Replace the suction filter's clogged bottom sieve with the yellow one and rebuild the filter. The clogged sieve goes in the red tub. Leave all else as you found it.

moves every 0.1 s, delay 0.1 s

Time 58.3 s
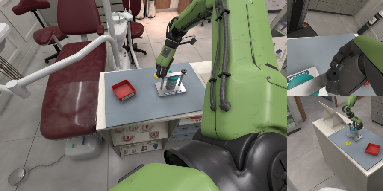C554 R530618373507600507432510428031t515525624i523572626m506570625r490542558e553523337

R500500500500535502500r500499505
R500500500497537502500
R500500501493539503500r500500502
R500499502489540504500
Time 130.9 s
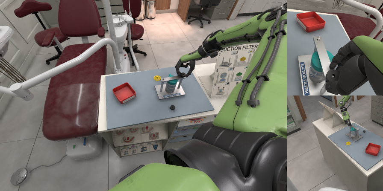C554 R557626379494597476410505543024t515526625i524565626m506565626r490541566e586536325

R500500500501498500500t503531488i498487495m500488494
Rt502523492i499491497m500490495r500500497
R498499500501497499500t502525490i499489496m499488494r500500497
R498499499504488498500t501524491i499490497m499489495
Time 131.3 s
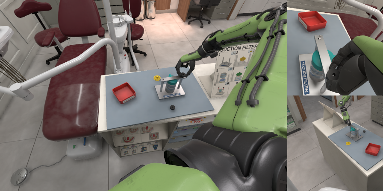C554 R558626379494597477409505542020t516529624i523563625m506564625r490541562e586536326

R497499499507479497500t501522492i499492497m500490496r500500497
R497499498509471497500t500520493m500491496
R497499497509466497500t499519494i498493498m500493497r500501497
R497499497507465497500t498517495i498493498m501494498
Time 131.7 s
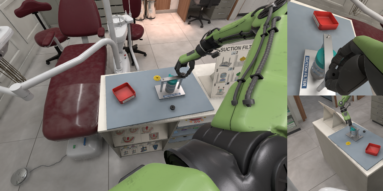C554 R558626379505599488401506509019t518529624i524564624m505563624r490541559e580534329

R498499497505465498500t497516495m501496498r500501498
R499500498504465499500r500501499
R499500499504466501500t499512497i499495499m501497499r500501499
R500500499505470504500t500515495i499494498m501496498
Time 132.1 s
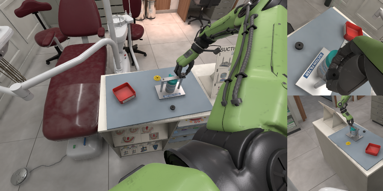C554 R558626378510600499407509465019t515529624i524563624m505563624r490542557e572534333

R501500499506476506500t500519494i498492498m500494498
R501500500504486505500t500518494
R500500500t500520493i498491498m500492497
Rt500520493i498490497
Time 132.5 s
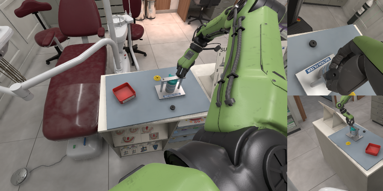C554 R558626378501600509425506435019t516530624i524564625m505563625r490543556e569536335

hold
Rt500515496i499493498m500495498
Rt500505499i500498500m500498500
R499499501499502499500t500499500i500501500m500501500
R499497501497512496500t500498500i500503500m500502500
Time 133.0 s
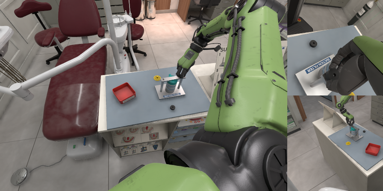C554 R558626378501600509424506435020t515529624i524564625m505563625r490543556e569536335

R498496502494522494500t500497500i499504500m500503500
R499496501494528495500t500496500i499504500m500504500
R499499500495532498500t500496500i500505500m500506500r500499504
R500500500496533501500t500496500i500503500r500498506
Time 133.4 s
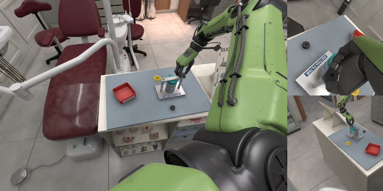C554 R558625378509600498407508464028t515525624i523569625m505567625r490543556e574534333

R501500501495532502500m501503500r500498507
R501500502493533502500r500499505
R500500502491534503500i500501500r500500504
R501502502490532503500
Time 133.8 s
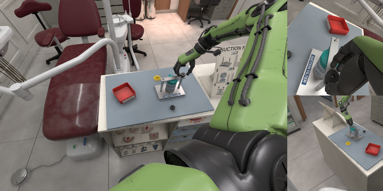C554 R558625379503599485401505513034t515522624i523571625m506571625r490540564e583534327

R501504502491527503500
R500503501495516502500
hold
hold
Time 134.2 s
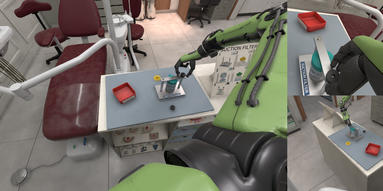C554 R557626379493597476410505544035t515522624i523572625m506571625r490541566e586536325

R500500500t500504500i500498500m500496500
Ri500497500
Rt500504500m500496500
R500501500500499500500t500499500i500497500m500496500
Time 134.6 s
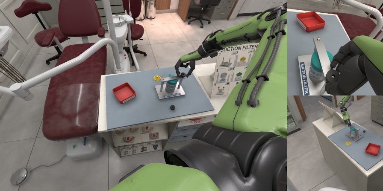C554 R557626379493597476410505544030t515524624i523570625m506568625r490541566e586536325

R499501500500498499500i500497500m500496500
R499500500501498499500
Ri500497500m500499500
R500500499501497500500t500501500i500502500
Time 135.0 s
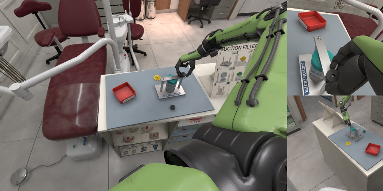C554 R557626379495597476409505542027t515523624i523567625m506564625r490541566e586536325

R500500498504488498500t501513497i500496499m500495498r500500499
R499499499507479497500t500503500i500498500m500500501r500500501
R497499498509472497500
R497499497509467497500t500517496i499495499m500491497r500500499
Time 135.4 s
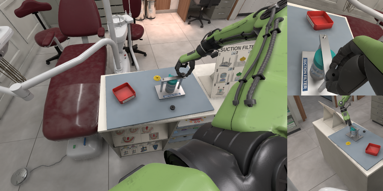C554 R558626379501598482404505526022t516527624i524565625m506564625r490541565e583535327

R499500496507465497500t503536485i498486495m499484492r500500497
R499500496505465498500t504543478i497481492m499479488
R499500495503465500500t503536483i498483493m500482490r500500497
R500500497503466501500t504533486i498482494m502488495r500500497
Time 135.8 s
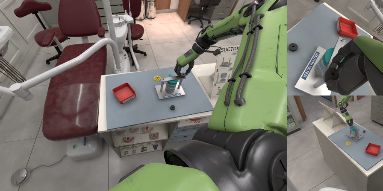C554 R558626379510600498405509471016t514531623i523565624m502558623r490541563e572534333

R500500498504470504500t505528489i499485496m503491497
R501500498505476507500t504523491i498488497m501492497r500500497
R502500498504486505500t503517494i498492498m500495498
Rt502512497i498494499m500497499r500501497
